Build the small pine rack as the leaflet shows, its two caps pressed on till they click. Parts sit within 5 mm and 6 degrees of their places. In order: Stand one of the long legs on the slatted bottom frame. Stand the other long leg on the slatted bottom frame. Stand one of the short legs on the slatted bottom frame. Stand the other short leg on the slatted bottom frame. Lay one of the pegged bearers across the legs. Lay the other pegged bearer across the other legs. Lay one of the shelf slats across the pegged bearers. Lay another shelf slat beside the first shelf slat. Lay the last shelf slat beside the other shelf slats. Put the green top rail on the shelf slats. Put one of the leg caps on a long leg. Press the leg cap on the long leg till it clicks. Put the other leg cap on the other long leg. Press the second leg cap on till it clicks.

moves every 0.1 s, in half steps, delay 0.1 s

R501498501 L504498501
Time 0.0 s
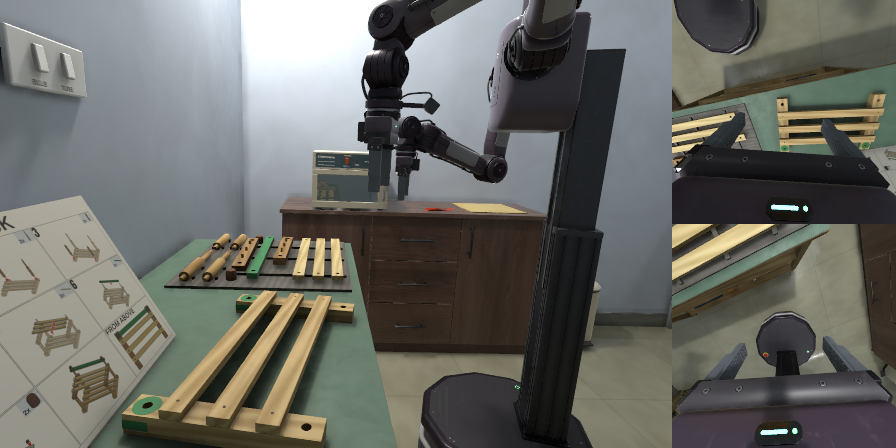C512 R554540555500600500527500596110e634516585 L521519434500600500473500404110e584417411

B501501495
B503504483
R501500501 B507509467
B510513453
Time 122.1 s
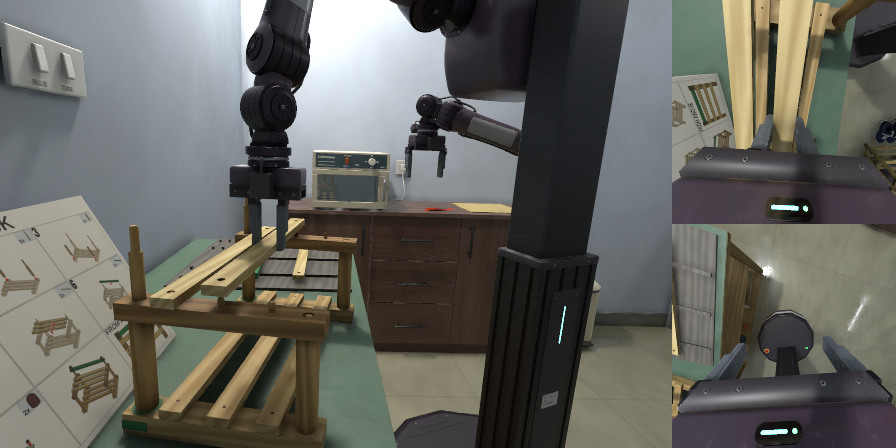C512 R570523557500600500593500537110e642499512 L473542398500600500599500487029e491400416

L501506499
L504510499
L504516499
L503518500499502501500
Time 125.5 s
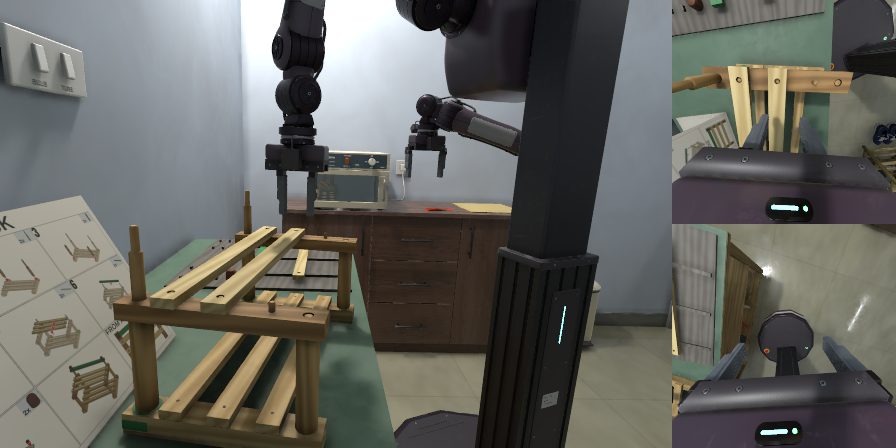C512 R570523557500600500593500537110e642499512 L481533429500600499598500481043e493389420

L531518613500504500500e463548508
L531522613500504500500e455560520
L531524613500504500500e452572525
L531526613500504500500e452582531
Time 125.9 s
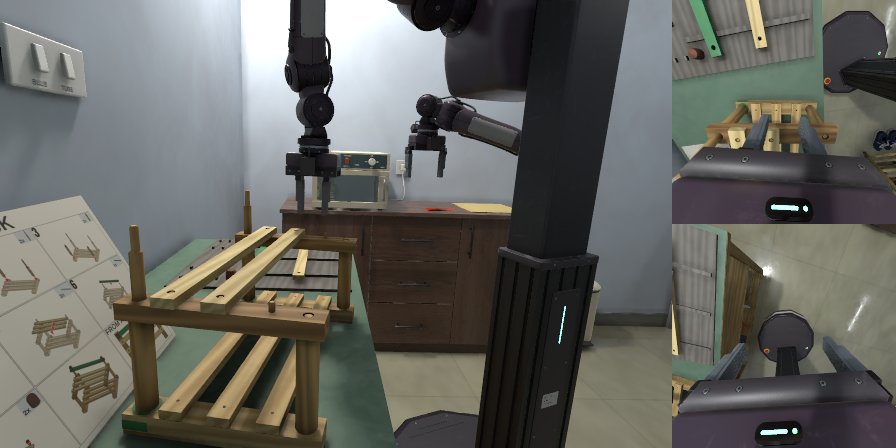C512 R570523557500600500593500537110e642499512 L488538457500600500597500478043e486399422

L531528613500504500500
L531532610500504500500
L531534610500504500500
L530534609501504501500
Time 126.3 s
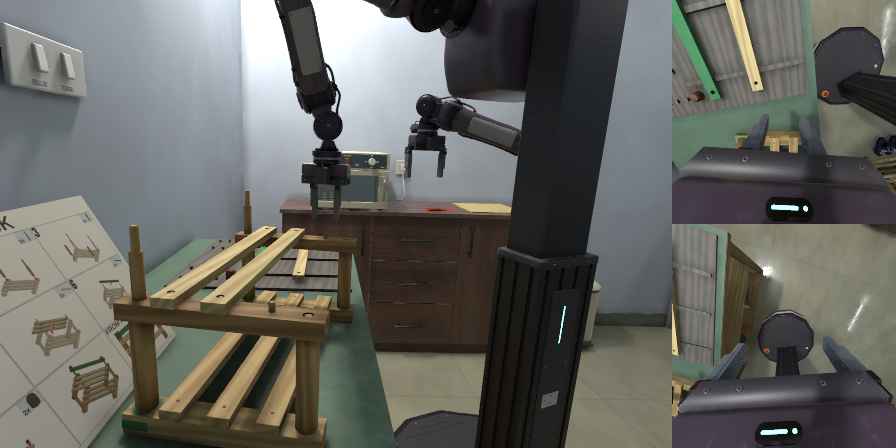C512 R570523557500600500593500537110e642499512 L494545482500600500597500475043e476418432

L530534609501506501500
L530536609
L531538610500504500500
L530538609500506500500
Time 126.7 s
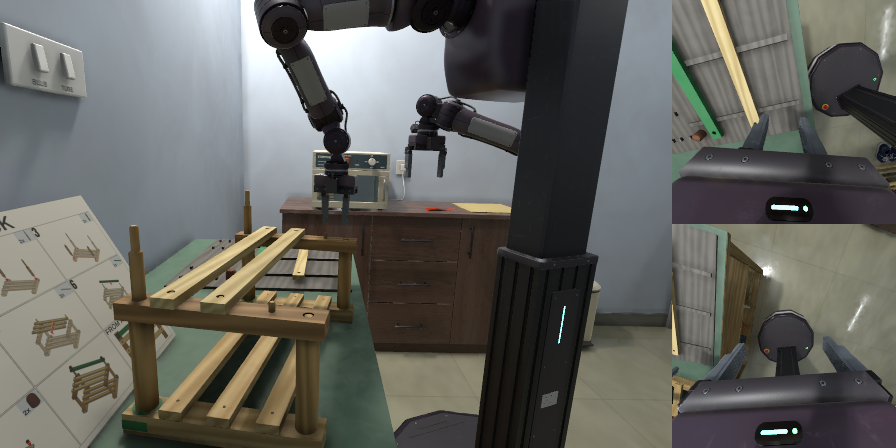C512 R570523557500600500593500537110e642499512 L500553507500600500596500471043e471439450

L528534599e516560595
L524530586500504503500
L520524568501504501500
L517516551
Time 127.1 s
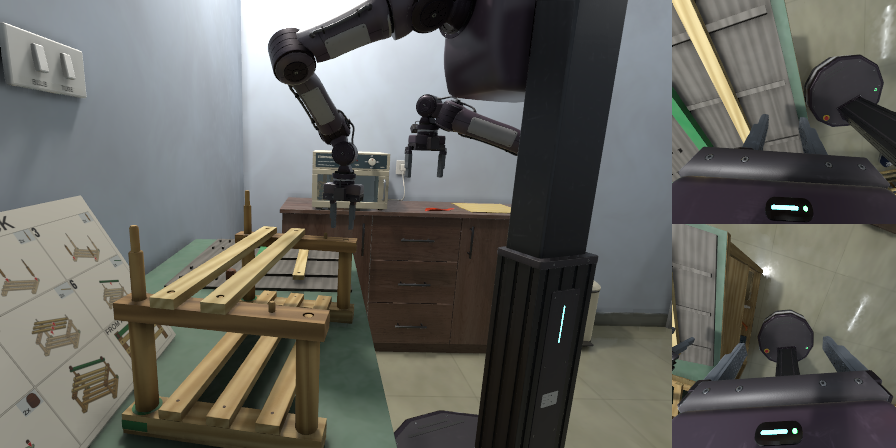C512 R570523557500600500593500537110e642499512 L506561528500600499595500468043e474453470

L510508530500502500500
hold
hold
hold
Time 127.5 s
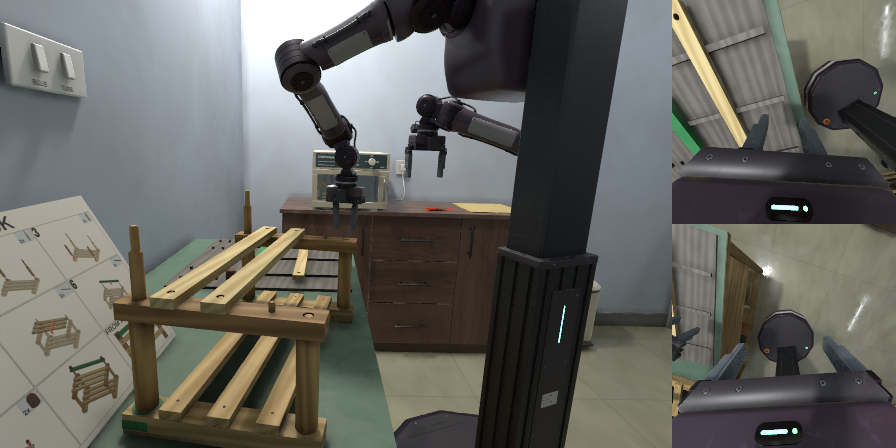C512 R570523557500600500593500537110e643499512 L507563534500600499594500467043e476456477

hold
hold
B501500503
B506500513
B514501529
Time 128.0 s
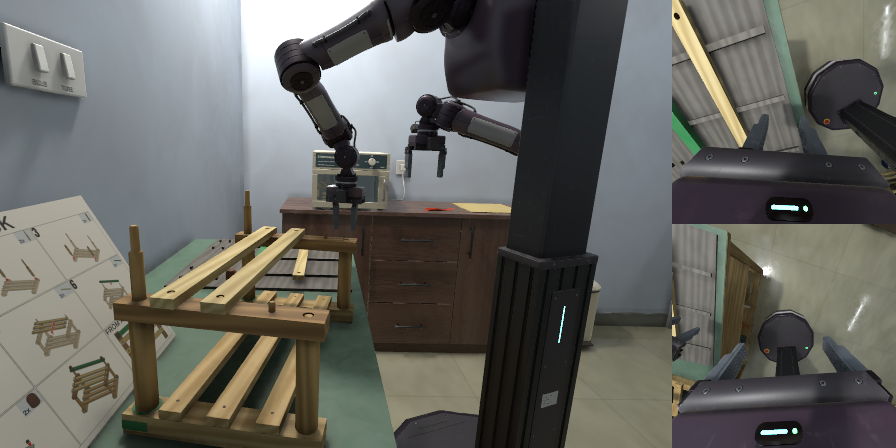C512 R570523557500600500593500538110e642499512 L507563533500600500594500467043e476456476

B522501545
L499502504 B528502557
B531503564
B532503565
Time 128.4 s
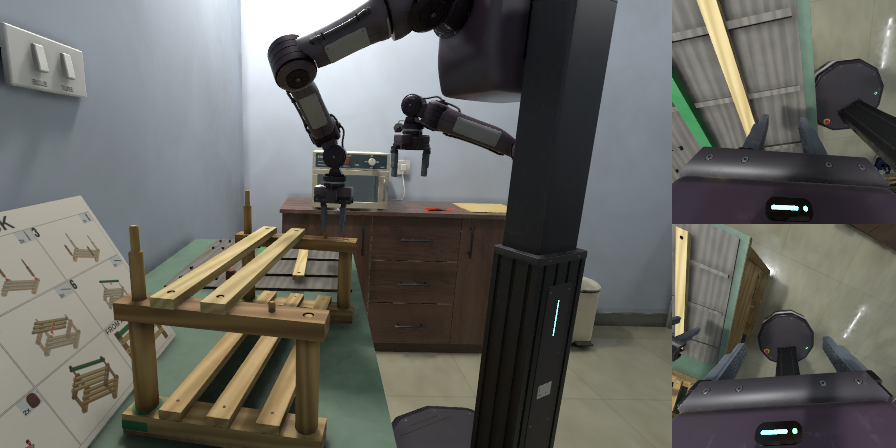C512 R555523560500600500587500549110e632499525 L496563529500600500598500479043e473457469

B530502562
B526502554
B520501542
B513501527
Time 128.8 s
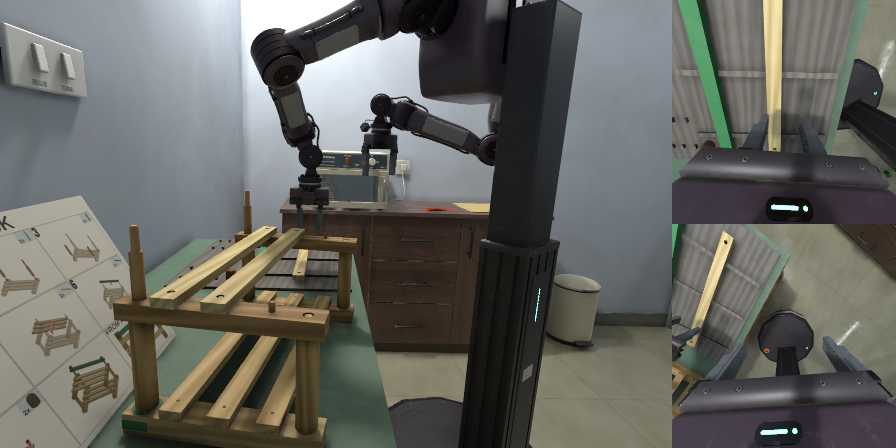C512 R532523562501600500577500564110e615499541 L479563520500600500600500498043e469456455

hold
hold
hold
hold
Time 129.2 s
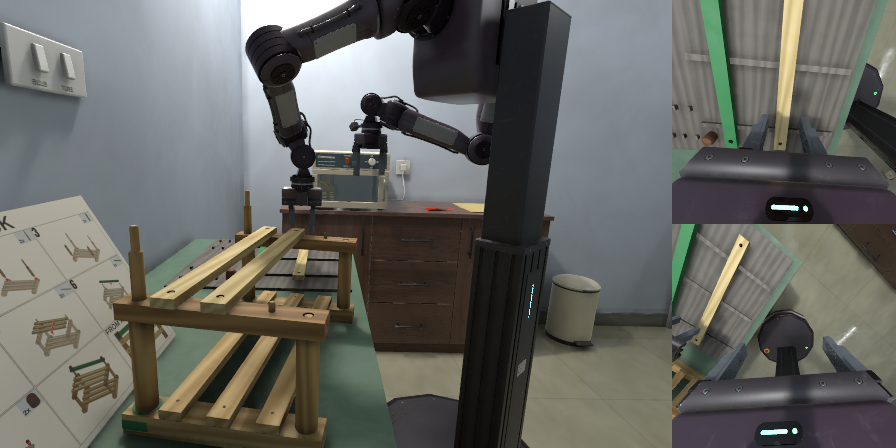C512 R527523561501600500573500568110e611499545 L476563516500600500600500503043e468456452

hold
hold
hold
hold
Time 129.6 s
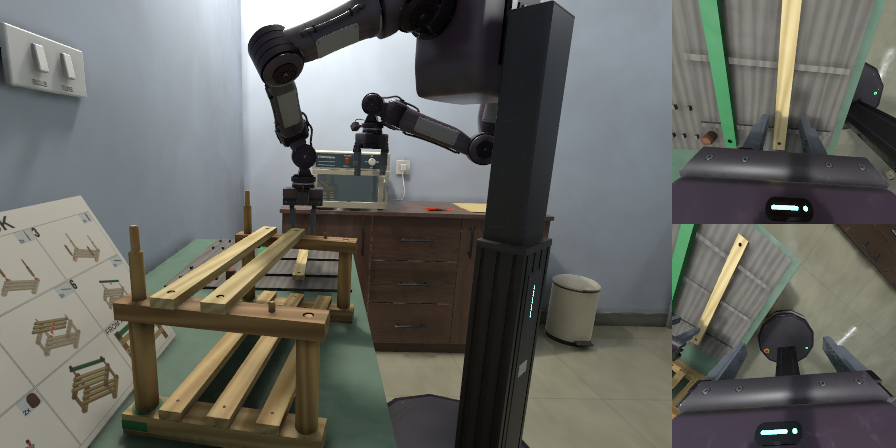C512 R527523561500600500573500568110e610499544 L476563516500600500600500503043e468457452

hold
hold
L503506506
L501516513
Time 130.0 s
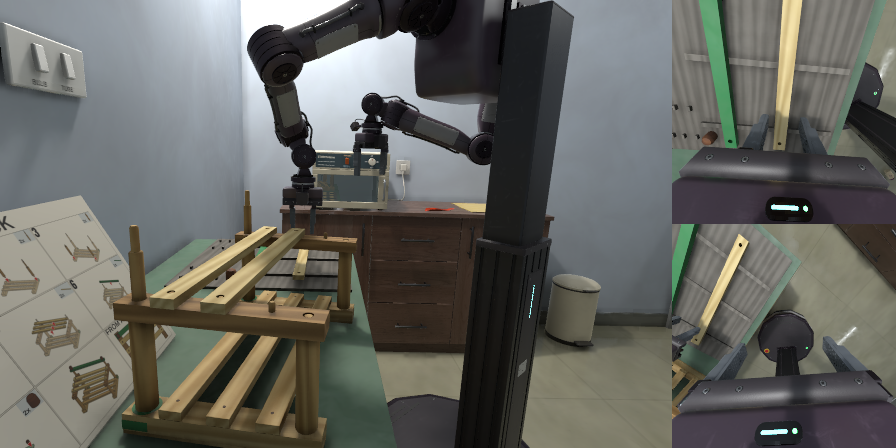C512 R527523561500600500573500568110e611499544 L476563517500600500600500503043e468456452

L501530524
L501542535
L503550542
L503554542
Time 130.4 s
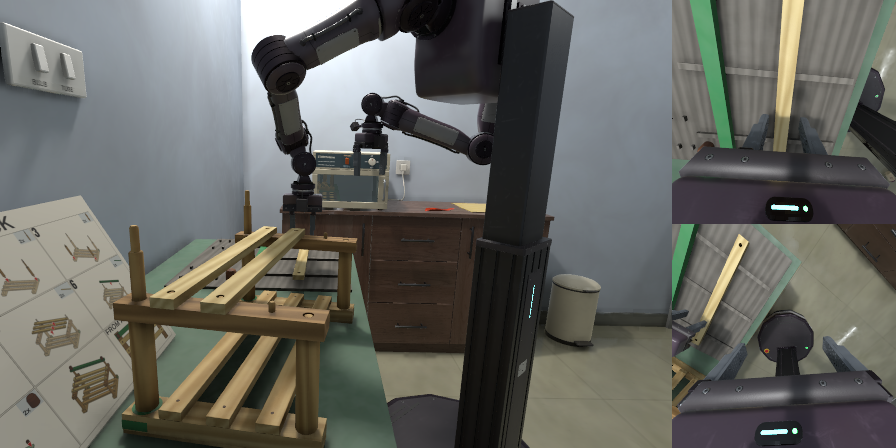C512 R527523561500600500573500568110e610499545 L476569522500600500600500503043e469461459

L501550541
L501544535
L500536528
L501528521
